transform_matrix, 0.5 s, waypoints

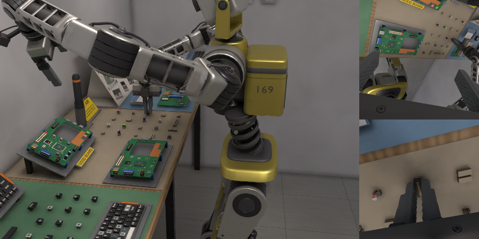R 393 -393 872, 0 0 -100, -100 0 0, 9. L 475 180 1243, -9 -54 -83, 16 -83 53, 110. Base. Camera -37 1197 1569, 17 -90 -41, -98 -18 -2
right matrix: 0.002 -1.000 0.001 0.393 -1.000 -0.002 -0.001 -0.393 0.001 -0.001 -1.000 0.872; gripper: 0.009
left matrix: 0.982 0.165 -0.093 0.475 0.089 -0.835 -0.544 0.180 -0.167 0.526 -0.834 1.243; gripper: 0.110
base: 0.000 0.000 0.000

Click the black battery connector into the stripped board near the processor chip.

right matrix: 0.002 -1.000 0.000 0.392 -1.000 -0.002 -0.001 -0.389 0.001 0.000 -1.000 0.889; gripper: 0.000
